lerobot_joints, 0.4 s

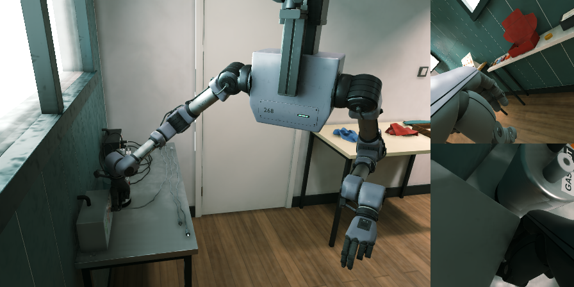R joints -14 50 70 50 -68 131, 266 -663 66, 42 27 -87, -72 -48 -50, 11, tips 14 35 124, 22 63 126, 5 59 125, -12 42 57, -28 40 52. L joints -46 11 134 5 -32 0, 290 283 201, 32 -1 -95, -94 14 -32, 34, tips 15 -23 124, 23 -72 125, 5 -72 125, -11 -40 66, -27 -38 60. Torso joints 610. Base. Camera 1137 242 878, -83 -41 -38, -45 89 3
{"right_j1.pos": -13.9, "right_j2.pos": 50.3, "right_j3.pos": 69.6, "right_j4.pos": 50.1, "right_j5.pos": -68.0, "right_j6.pos": 131.5, "right_grip.pos": 11, "right_thumb_x.pos": 13.9, "right_thumb_y.pos": 35.3, "right_thumb_z.pos": 124.0, "right_index_x.pos": 21.8, "right_index_y.pos": 62.6, "right_index_z.pos": 125.6, "right_middle_x.pos": 5.0, "right_middle_y.pos": 59.1, "right_middle_z.pos": 125.2, "right_ring_x.pos": -11.7, "right_ring_y.pos": 42.4, "right_ring_z.pos": 57.3, "right_little_x.pos": -27.7, "right_little_y.pos": 39.9, "right_little_z.pos": 51.8, "left_j1.pos": -45.9, "left_j2.pos": 11.0, "left_j3.pos": 133.6, "left_j4.pos": 5.5, "left_j5.pos": -31.7, "left_j6.pos": -0.1, "left_grip.pos": 36, "left_thumb_x.pos": 15.4, "left_thumb_y.pos": -22.5, "left_thumb_z.pos": 124.3, "left_index_x.pos": 22.7, "left_index_y.pos": -71.6, "left_index_z.pos": 125.1, "left_middle_x.pos": 5.0, "left_middle_y.pos": -71.7, "left_middle_z.pos": 125.0, "left_ring_x.pos": -11.3, "left_ring_y.pos": -40.0, "left_ring_z.pos": 66.2, "left_little_x.pos": -27.1, "left_little_y.pos": -37.7, "left_little_z.pos": 59.5, "t1.pos": 610.2, "forward.pos": 0.0, "left.pos": 0.0, "turn_left.pos": 0.0}

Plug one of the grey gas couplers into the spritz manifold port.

{"right_j1.pos": -14.1, "right_j2.pos": 50.3, "right_j3.pos": 69.8, "right_j4.pos": 50.2, "right_j5.pos": -68.1, "right_j6.pos": 131.6, "right_grip.pos": 40, "right_thumb_x.pos": 15.4, "right_thumb_y.pos": 20.1, "right_thumb_z.pos": 124.1, "right_index_x.pos": 23.0, "right_index_y.pos": 73.0, "right_index_z.pos": 125.1, "right_middle_x.pos": 5.0, "right_middle_y.pos": 73.0, "right_middle_z.pos": 125.0, "right_ring_x.pos": -11.5, "right_ring_y.pos": 39.9, "right_ring_z.pos": 66.4, "right_little_x.pos": -26.9, "right_little_y.pos": 37.7, "right_little_z.pos": 59.3, "left_j1.pos": -45.9, "left_j2.pos": 11.0, "left_j3.pos": 133.6, "left_j4.pos": 5.5, "left_j5.pos": -31.7, "left_j6.pos": -0.1, "left_grip.pos": 36, "left_thumb_x.pos": 15.3, "left_thumb_y.pos": -22.6, "left_thumb_z.pos": 124.3, "left_index_x.pos": 22.4, "left_index_y.pos": -71.8, "left_index_z.pos": 125.1, "left_middle_x.pos": 5.0, "left_middle_y.pos": -71.5, "left_middle_z.pos": 124.9, "left_ring_x.pos": -11.5, "left_ring_y.pos": -39.9, "left_ring_z.pos": 66.4, "left_little_x.pos": -27.3, "left_little_y.pos": -37.7, "left_little_z.pos": 59.6, "t1.pos": 610.2, "forward.pos": 0.0, "left.pos": 0.0, "turn_left.pos": 0.0}
